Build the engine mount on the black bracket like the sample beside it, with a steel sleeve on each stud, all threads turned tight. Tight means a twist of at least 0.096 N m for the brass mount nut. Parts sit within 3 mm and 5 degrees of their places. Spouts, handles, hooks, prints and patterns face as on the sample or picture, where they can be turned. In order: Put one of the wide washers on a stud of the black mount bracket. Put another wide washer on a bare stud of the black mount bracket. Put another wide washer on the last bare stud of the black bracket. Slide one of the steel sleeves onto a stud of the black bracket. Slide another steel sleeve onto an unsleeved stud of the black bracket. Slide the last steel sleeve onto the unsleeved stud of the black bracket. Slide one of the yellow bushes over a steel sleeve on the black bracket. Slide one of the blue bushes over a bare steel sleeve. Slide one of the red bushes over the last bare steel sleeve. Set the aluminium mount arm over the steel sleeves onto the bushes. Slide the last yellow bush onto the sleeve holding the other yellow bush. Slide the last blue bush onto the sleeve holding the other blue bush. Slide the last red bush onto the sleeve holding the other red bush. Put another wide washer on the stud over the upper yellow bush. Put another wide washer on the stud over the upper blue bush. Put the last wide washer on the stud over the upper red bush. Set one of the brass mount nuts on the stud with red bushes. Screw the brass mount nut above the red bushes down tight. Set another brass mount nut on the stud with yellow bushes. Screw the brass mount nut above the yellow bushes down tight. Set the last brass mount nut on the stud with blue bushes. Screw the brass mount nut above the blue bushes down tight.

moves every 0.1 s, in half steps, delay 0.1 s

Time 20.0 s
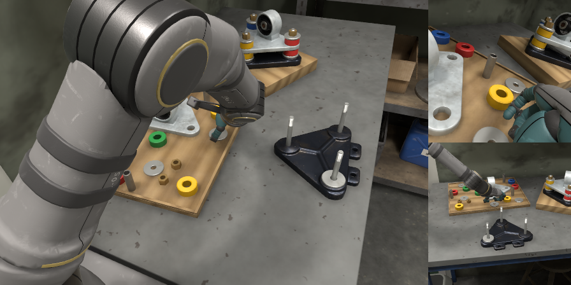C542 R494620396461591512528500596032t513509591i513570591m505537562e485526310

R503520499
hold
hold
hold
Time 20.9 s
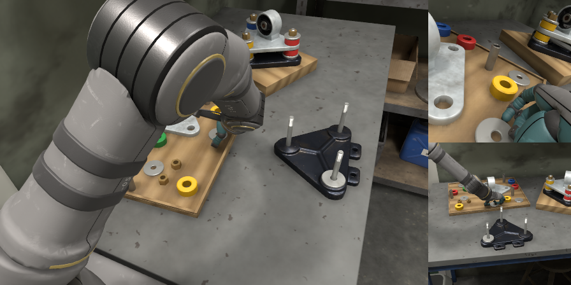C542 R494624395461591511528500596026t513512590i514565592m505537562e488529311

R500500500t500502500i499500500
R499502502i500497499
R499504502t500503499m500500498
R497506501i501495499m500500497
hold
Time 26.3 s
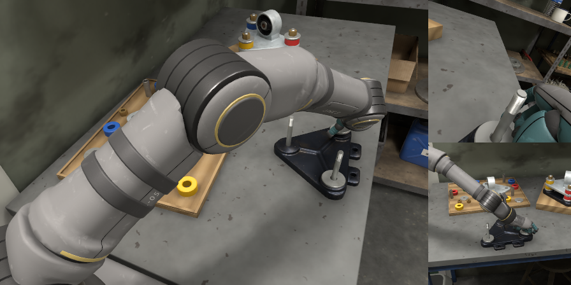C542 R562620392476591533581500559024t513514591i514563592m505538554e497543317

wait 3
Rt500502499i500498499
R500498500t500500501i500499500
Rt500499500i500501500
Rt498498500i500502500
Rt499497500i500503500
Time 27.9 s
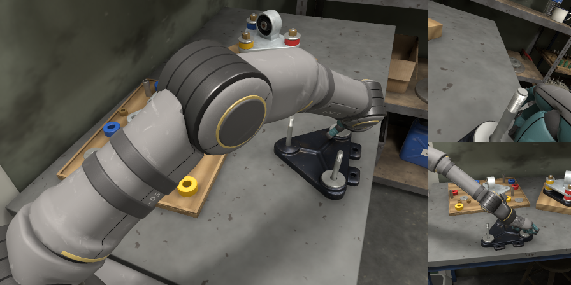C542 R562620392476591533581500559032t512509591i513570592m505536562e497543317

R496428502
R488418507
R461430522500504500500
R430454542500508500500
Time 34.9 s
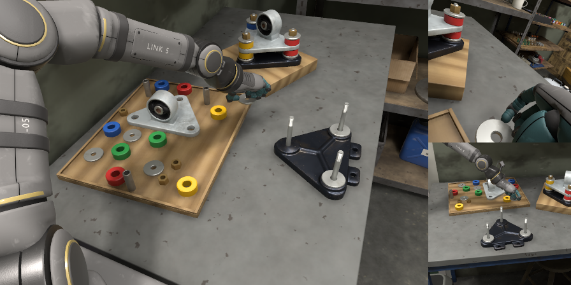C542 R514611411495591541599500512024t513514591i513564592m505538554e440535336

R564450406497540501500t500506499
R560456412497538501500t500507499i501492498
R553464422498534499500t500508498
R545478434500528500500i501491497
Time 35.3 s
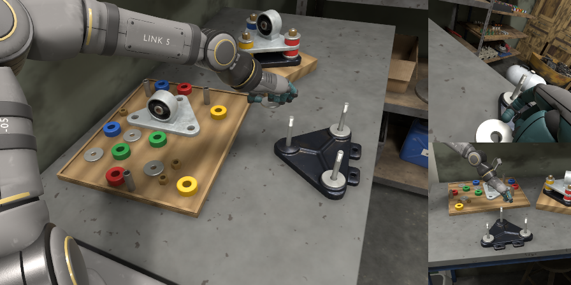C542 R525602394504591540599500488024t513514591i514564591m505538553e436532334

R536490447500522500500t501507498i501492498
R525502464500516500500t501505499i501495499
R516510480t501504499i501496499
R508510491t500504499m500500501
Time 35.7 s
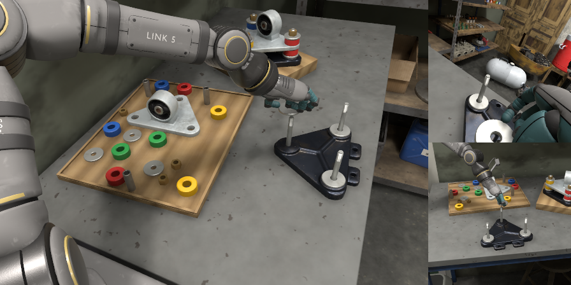C542 R532599384510591540596500474024t513514591i514563592m505538553e436533334

hold
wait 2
R500500500
hold
hold
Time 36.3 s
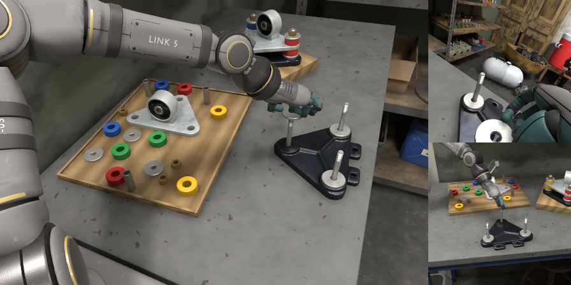C542 R533601383511591539596500472024t513514591i514564592m505538554e436533334

R500500500
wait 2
R500504500
R501506498
R501508498
R501508498
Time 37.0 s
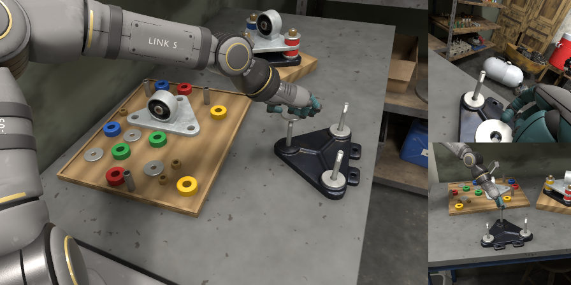C542 R532602383511591539596500472024t513514591i514564592m505538554e436533334

R500508500
R500508500
R503510499
R503514499
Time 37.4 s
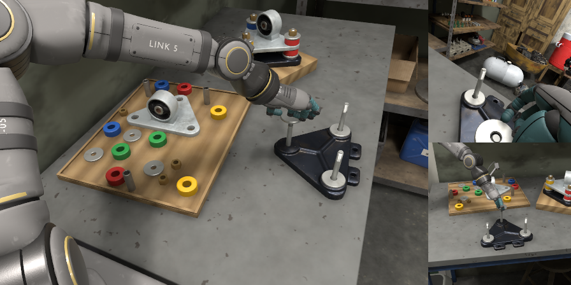C542 R532603383512591539596500472024t513514591i514564592m505538554e436534335

R503522499
R500532500
R501544498
R500554500
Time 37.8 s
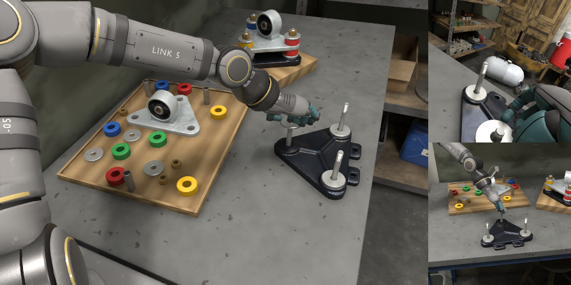C542 R532607383512591539596500472024t513514591i514564592m505538554e437535336

R503558499
R501556498
R500546500
R500534500
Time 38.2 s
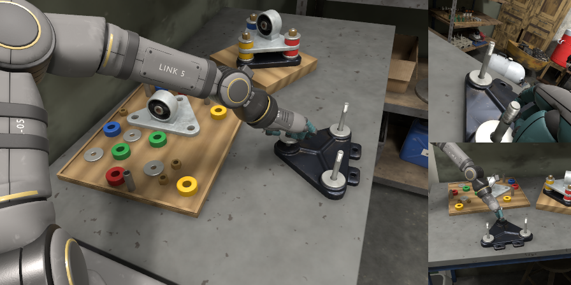C542 R532617383512591539596500472024t513514591i514564592m505538554e439538339

R502520501
R503510499
hold
hold
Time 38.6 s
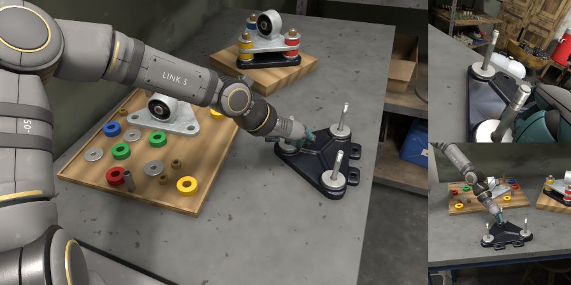C542 R533621383512591539596500472024t513514591i514564592m505538554e440540340

Rt500503499i500497499
R502500501t500501500i500499500
Rt500499500i500501500
Rt500498500i500502500
Rt499497500i500503500
Rt499495501i499506500m500499503
Rm500500505
Rm500499506
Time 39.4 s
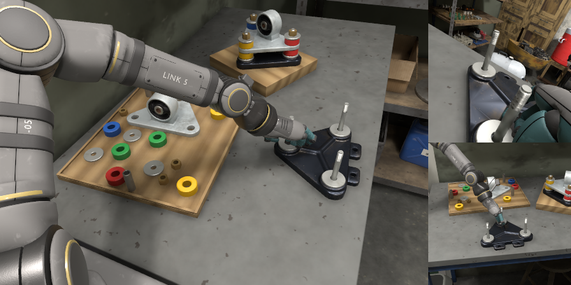C542 R533621383511591539596500472028t513511591i514567592m505537555e440540340

R501498498t500499500m500500505
R501492498
R500480500m500500502
R502464501
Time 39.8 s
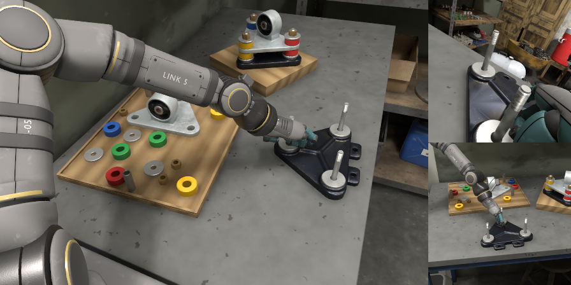C542 R533621383511591539596500472032t512509592i513570592m505537561e440540340

R501446503m500500501
R498424503
R490412510497498501500
R476422525491492503500
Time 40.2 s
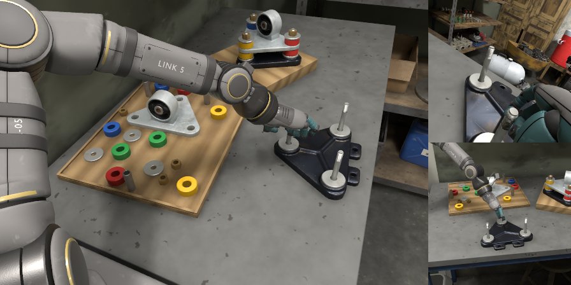C542 R532612383511591539596500472032t512509592i513570592m505537562e438537338

R463444540485486504500
R461466543486488503500
R466480535
R481488521497498501500
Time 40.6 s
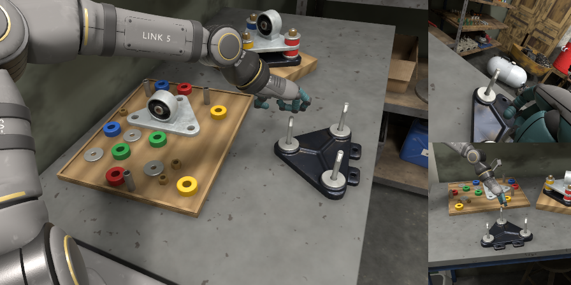C542 R527601389508594534598500478032t512509592i513570592m505537562e434535335

hold
hold
hold
hold
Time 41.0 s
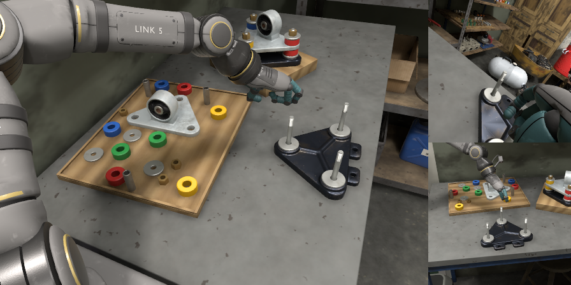C542 R524600391507594532598500479032t512509592i513570592m505537562e433536335

Rt501499502i500502504m500500503
Rt501494509i502509511m499503519
Rt502487512i504515513m499522537
Rt500483509i506515508m500544539
Rt500487504m501549525
Rt499493500i504503499m501536508
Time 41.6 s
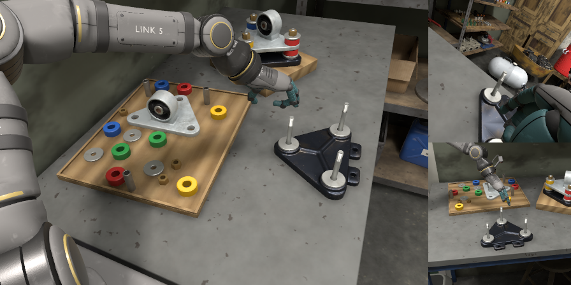C542 R524600391507594533598500479060t514497603i516586605m504553597e433536335

Rt499497500m501518500
hold
hold
R498494503t500502501i500499500m500497500
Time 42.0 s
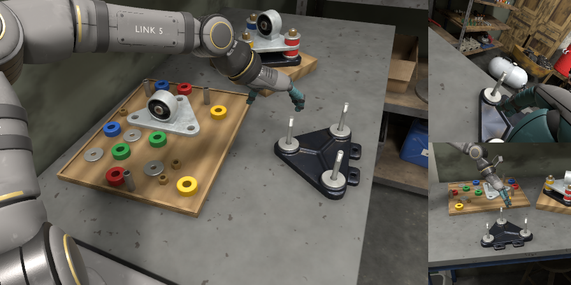C542 R524600391507594533598500479081t513489603i520586605m505589605e433536335

R492490509497498501500t500508501i500493500m500491500
R481488521494494501500t500513501i500490500m500488500
R469492532492490502500m500488500
R455502549488488504500t500509500i500492499m500488500
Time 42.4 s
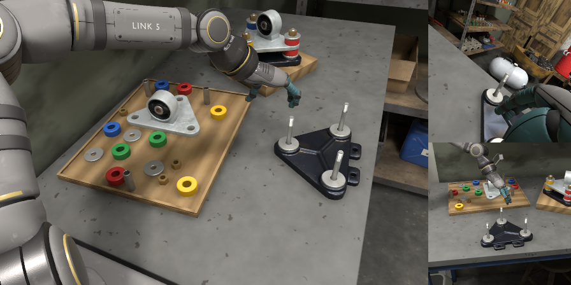C542 R522598393506595531598500481069t513497604i520577606m505580605e432536335

R441510562483486503500t500506499i500490499m500488500
R428516574481482504500t500503498i500489500m500488500
R419518583479480503500t500507499i500488500m500488500
R413518588477478501500t500511500i500495500m500495500
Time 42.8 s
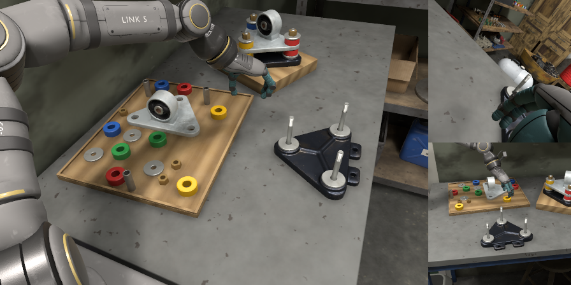C542 R511600404502598521599500490048t513506604i520566605m505566605e430540338

R415518590476478500500t500512500i500495500m500495500e504556534
R419518583477478501500t500502500i500498500m500498500
R428518574480480501500t500504500i500495500m500495499
R441520559484484502500i500499500m500499500
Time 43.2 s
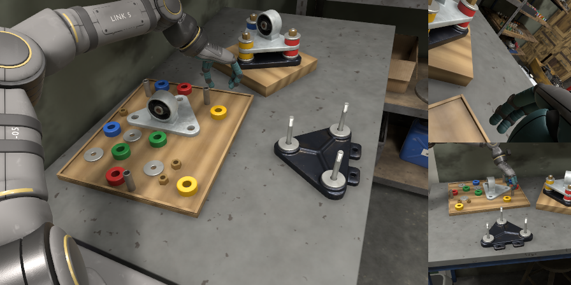C542 R496603419500600507600500503033t513515604i520560605m505560605e431549343

R455520545488488499500i500499500m500498500
R473522530t501509499i500497499m500497499
R486518517497496501500t500501500i501500500m500501500
R494512508t500501500i500501500
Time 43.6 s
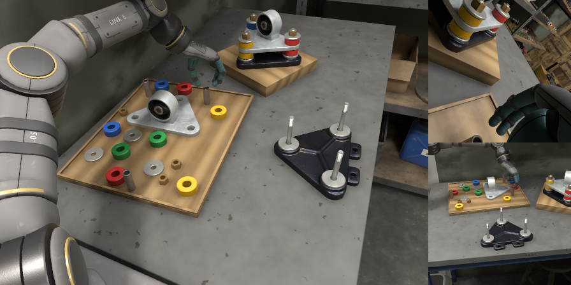C542 R488607426501600500600499510025t513520604i520557605m505557605e434556347

hold
hold
Ri500501500
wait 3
R504498498
hold
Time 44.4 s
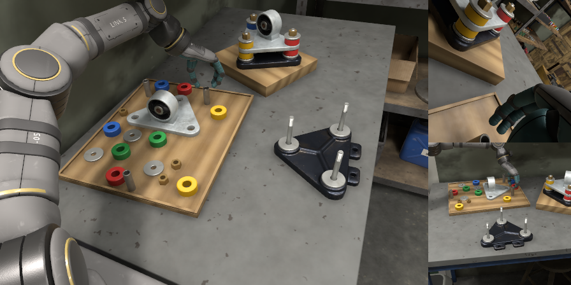C542 R488608427500600500599500510027t513520604i520559605m505559605e435557348

hold
hold
R501518498t500502500i500498500m500497500
R501536498t500505500i500495500m500495500
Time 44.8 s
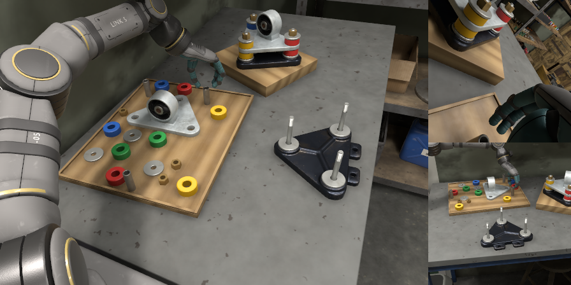C542 R488608427500600500599500510027t513520604i520559605m505559605e435557348

R501538498
R502522501t500504500i500495500m500495500
Rt500504500i500495500m500495500
Ri500495500m500495500
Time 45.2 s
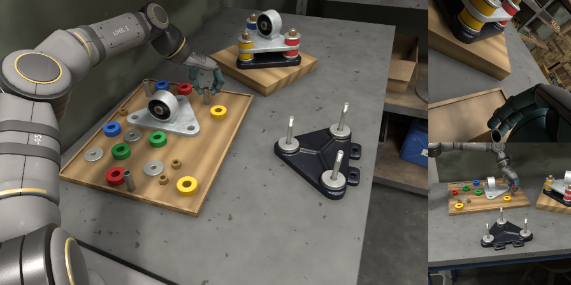C542 R488614427500600500599500510017t513524604i520554605m505554605e434559348

Rt499504500i500495500m500495500
Rt499504500i500495500m500495500
Rt500499500i500500499m500495500
Rt501502499i500498499m500499499
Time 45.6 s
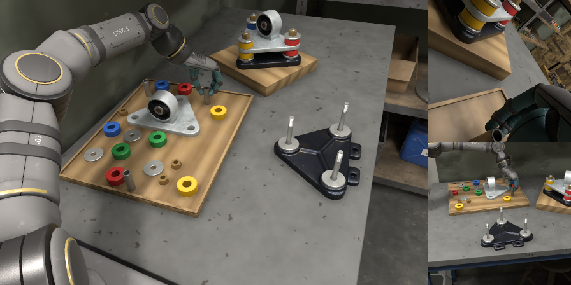C542 R488614427500600500599500510010t512526605i520550606m505549606e434559348

R501500498t501507498i499497499m500498499
Rt501510497
Rt500507498m500499499
R501498498i500496499m500498499
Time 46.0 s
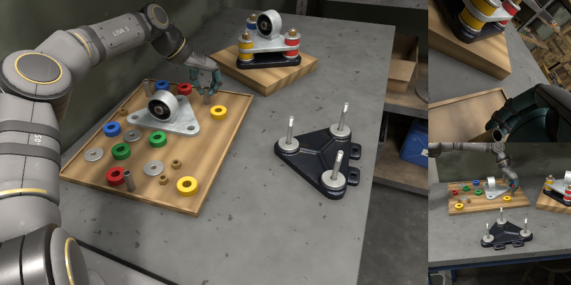C542 R488614427500600500599500510009t513527604i520550606m506548606e434559348

R503492499
R505482496
R512468489
R523456477
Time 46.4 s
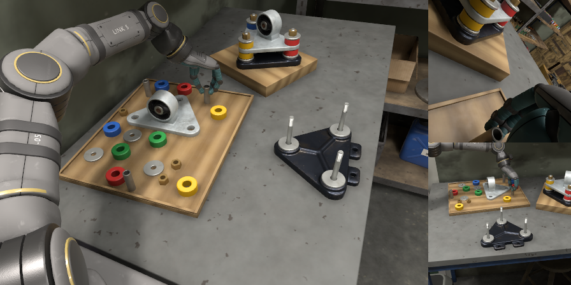C542 R488612426500600500599500510009t513527604i521550606m506549605e434558348

R543454459
R560456440i499496498
R579460423t501507498m499497498
R586458413i499495498e497444472
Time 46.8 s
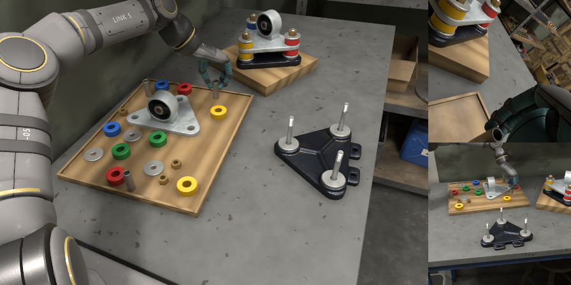C542 R496605419500600500599500510009t513527604i521549605m506549605e433551345

R594458409t501508498
R595456407
R595456407
R592458408
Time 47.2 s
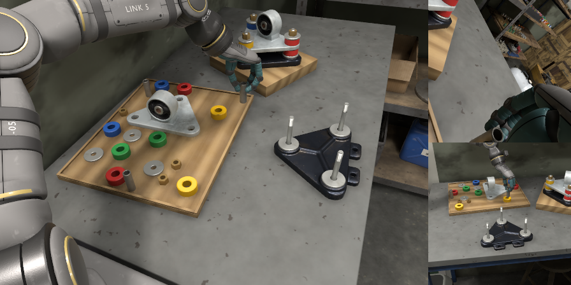C542 R512597403500600500599500510008t513528604i521549605m505548605e434541340

R586460413
R578464420
R567472434
R556482446t500506499m500498500
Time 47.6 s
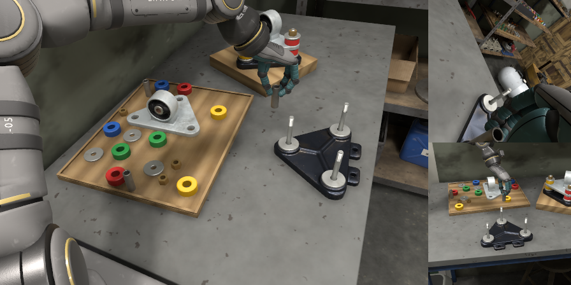C542 R526591389500600500599500510008t513528604i521549605m505548605e440533335

R539496464498500499500t500505499i498496499
R523506477
R511510491
hold
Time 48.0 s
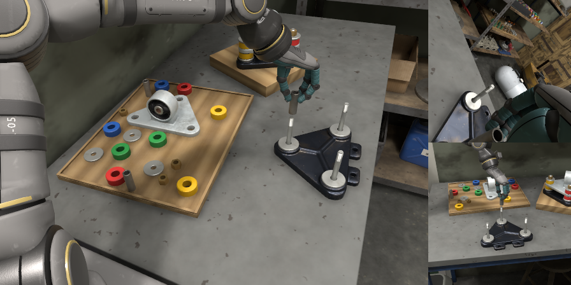C542 R533590382500600500599500510009t513527604i520550605m505548605e443530333

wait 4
R500500500
hold
hold
R497500501
R497502501501500498500
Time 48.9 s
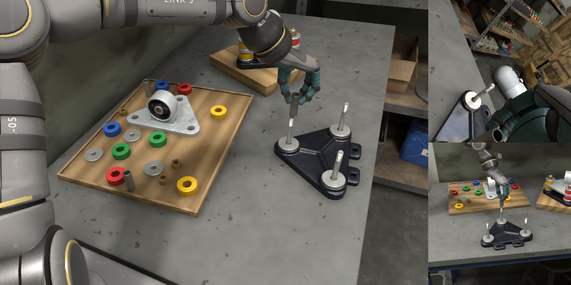C542 R533591382500600500599500510009t513527604i520550605m505548605e444530333

R497506501
R500508500
R502508501
R503510499
